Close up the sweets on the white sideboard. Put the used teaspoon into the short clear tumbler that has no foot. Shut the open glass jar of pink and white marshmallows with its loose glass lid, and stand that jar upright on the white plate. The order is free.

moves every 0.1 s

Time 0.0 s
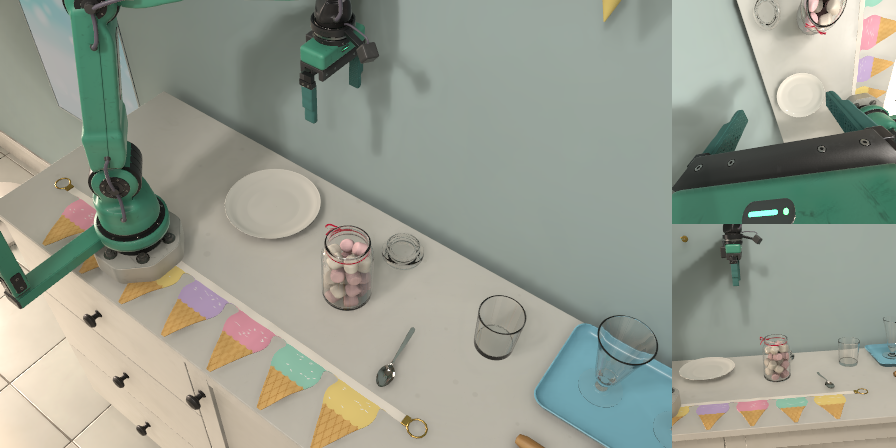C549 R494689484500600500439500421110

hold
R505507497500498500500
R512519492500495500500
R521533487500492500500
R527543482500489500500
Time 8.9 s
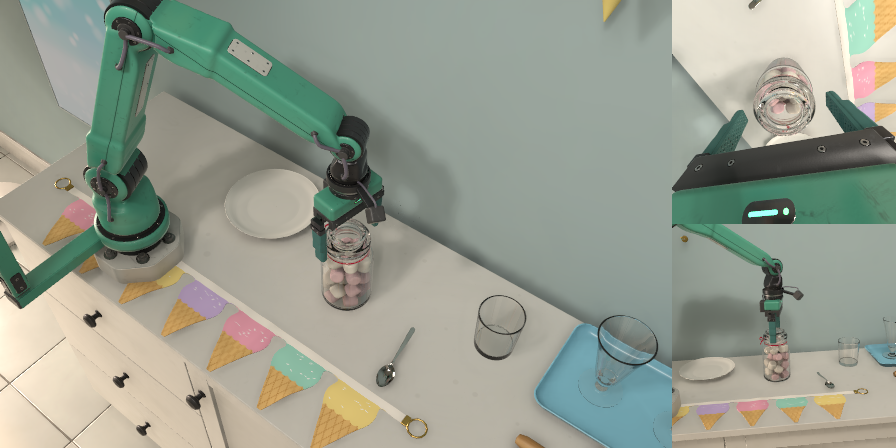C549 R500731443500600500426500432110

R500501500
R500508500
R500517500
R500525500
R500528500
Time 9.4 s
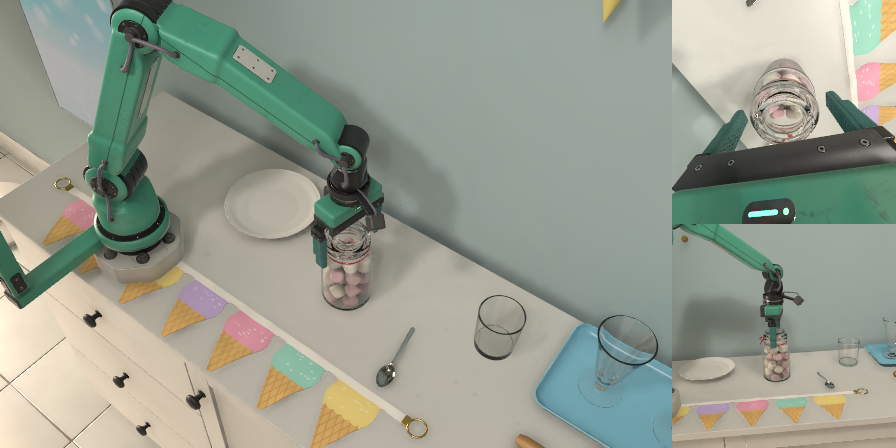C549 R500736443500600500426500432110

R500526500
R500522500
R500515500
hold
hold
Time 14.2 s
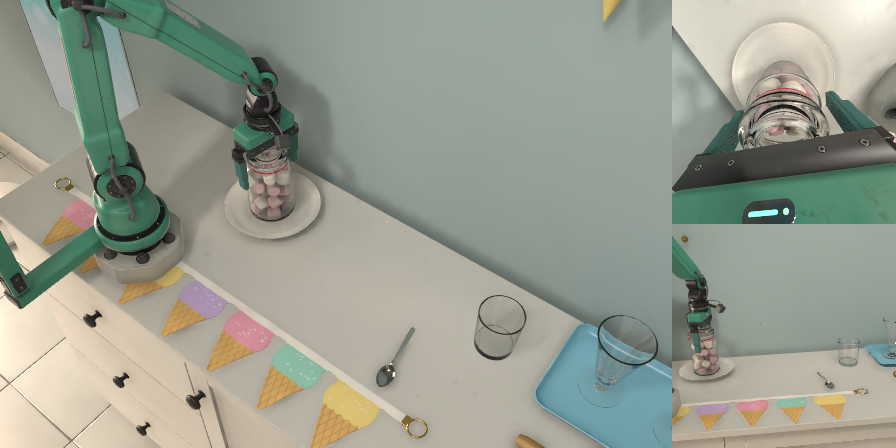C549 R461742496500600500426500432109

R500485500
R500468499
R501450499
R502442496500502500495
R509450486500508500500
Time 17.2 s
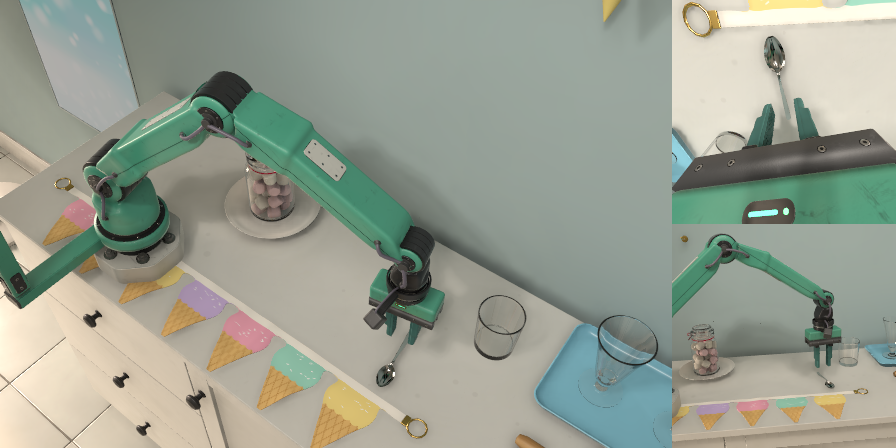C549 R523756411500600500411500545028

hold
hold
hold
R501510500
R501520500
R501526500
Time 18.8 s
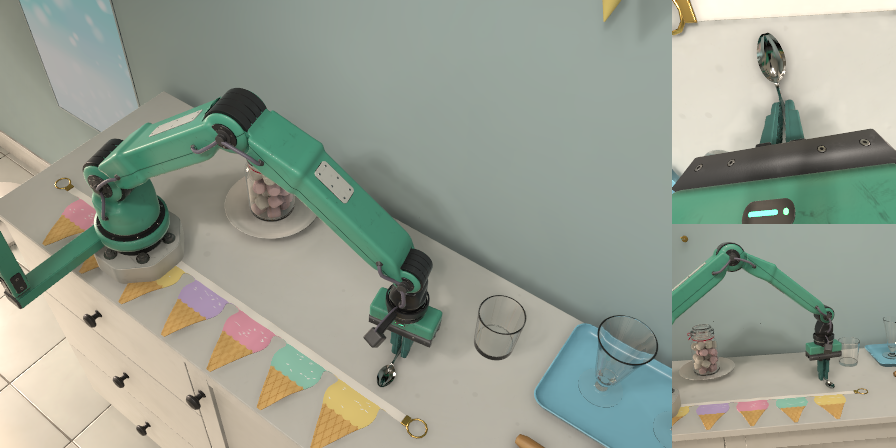C549 R524768410499600500411499545006

hold
hold
R500489500497503494500
R501476500494507487500
R505459500491513477500
R510447500490519470500
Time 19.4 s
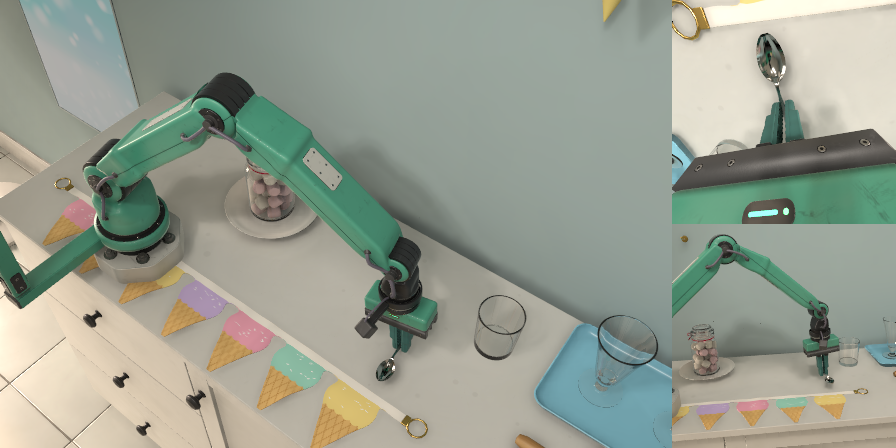C549 R524762410511599495415512550006

R520440501492525463500
R530438501496530459500
R540439501502532456500
R547442502508532454500
R551444502513530453500
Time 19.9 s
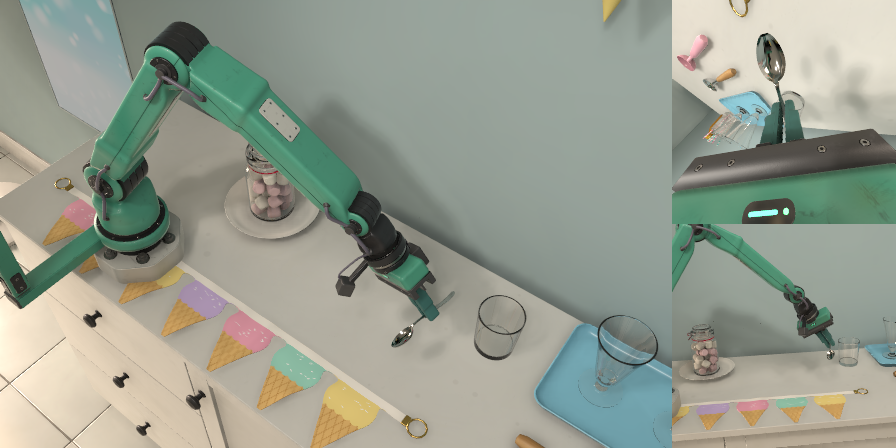C549 R537738411557579477460551576006

R552446503518527452500
R554453503521523455500
R555463504523518460500
R553477503521513469500
R548489503519509478500
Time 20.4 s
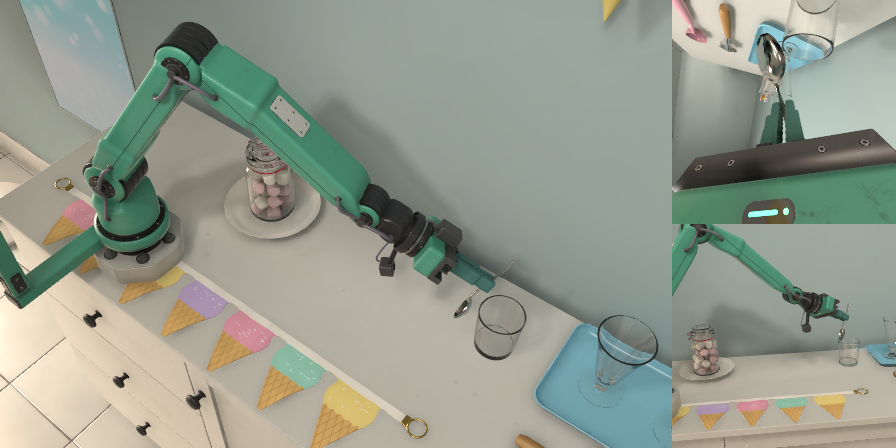C549 R558720412585544471515533593006

R540499502515506486500
R532504502511504492500
R520505502507502496500
hold
hold
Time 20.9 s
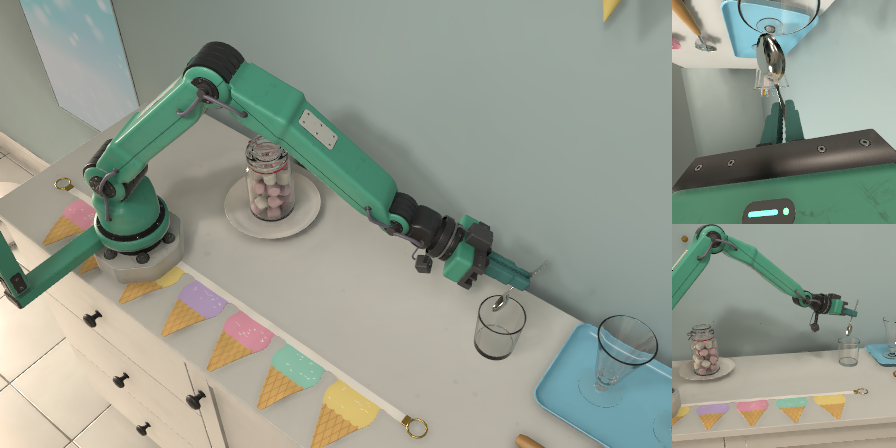C549 R570721413588537472524516596006

R501500500
hold
hold
R500512500
R500525500
R500536500
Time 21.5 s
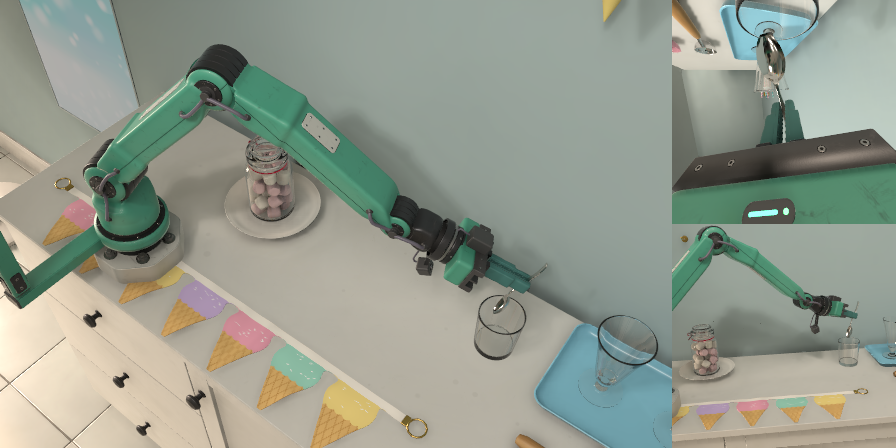C549 R571722413588537472524515596006

R500540500
R500539500
R500537500
R500532500
R500527500
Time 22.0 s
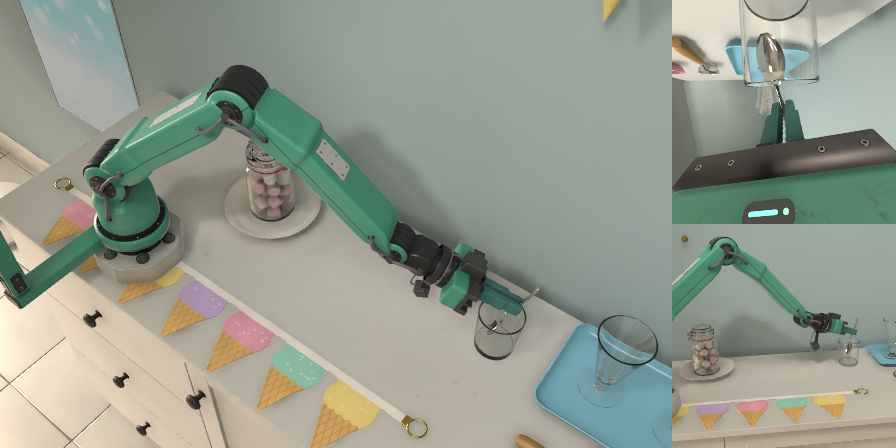C549 R571739413588537472524515596006

R500520500
R500515500
R500508500
R500504500500500500510
R500502500500500500508
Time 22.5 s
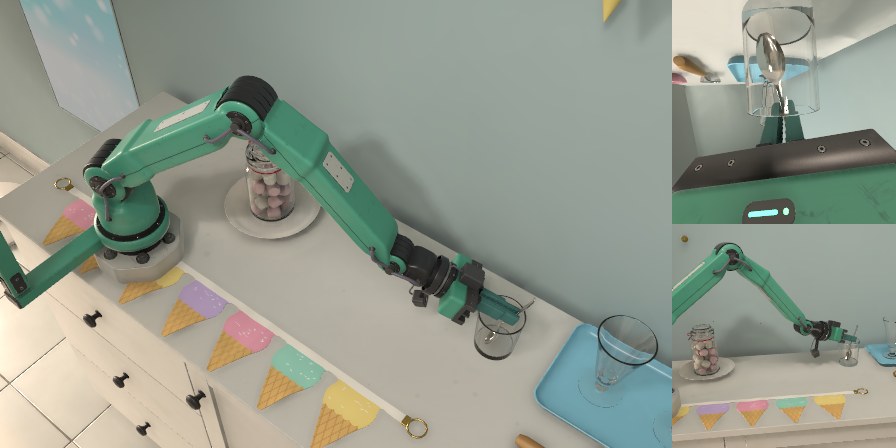C549 R571745413588537472524515596006

hold
hold
hold
hold
hold
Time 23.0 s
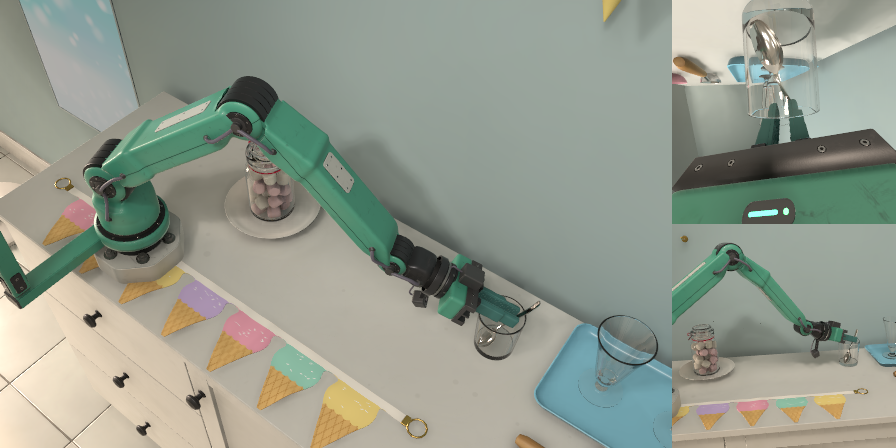C549 R571745413588537472524515596014

hold
R492492502
R483485505500500500528
R472475509
R465470512500500500540
R462467513500500500540
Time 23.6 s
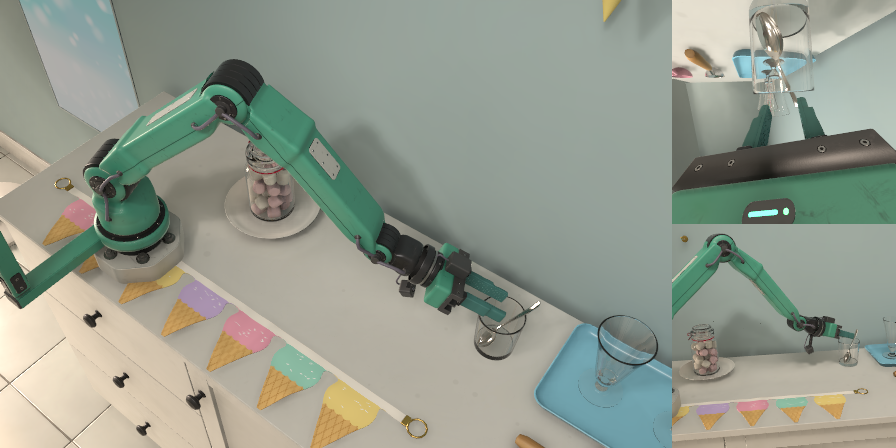C549 R563739415589537472524515596048

R462469513500500500540
R467474511500500500540
R473479509500500500523
R482486506
hold
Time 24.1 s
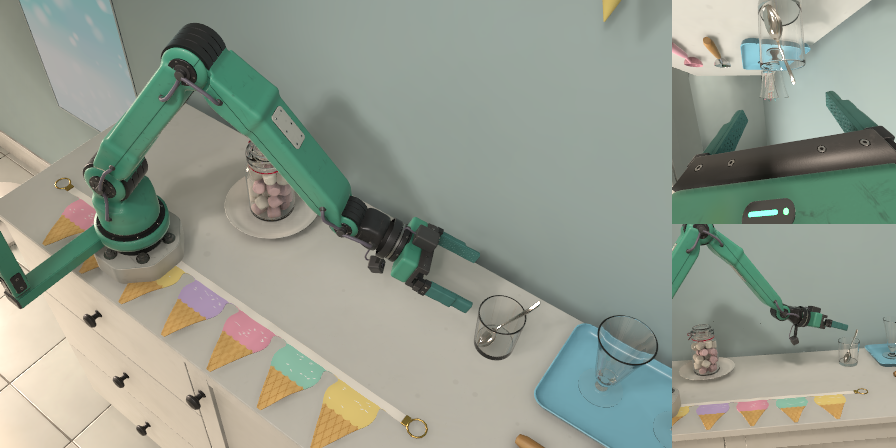C549 R551729419589537472524515596110

hold
hold
hold
hold
hold
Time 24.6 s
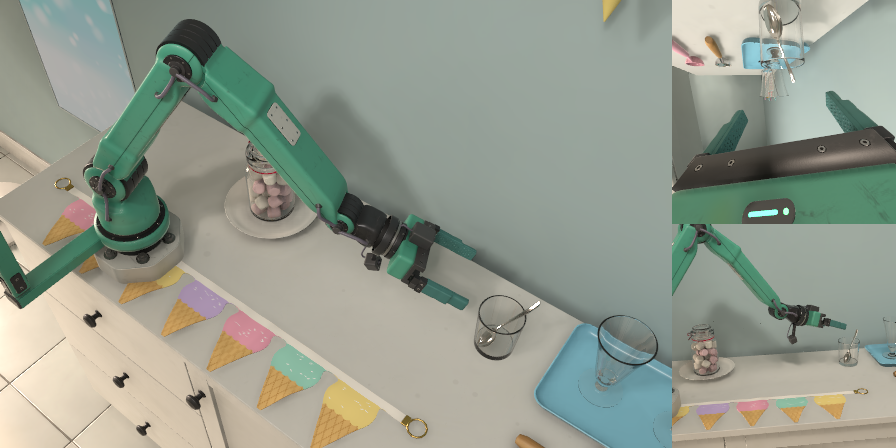C549 R550728420589537472524515596110

hold
hold
hold
hold
hold
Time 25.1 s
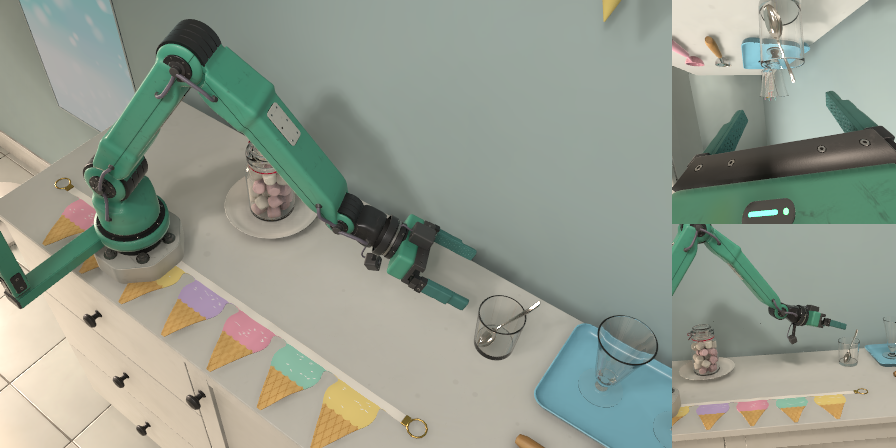C549 R550728420589537472524515596110

done
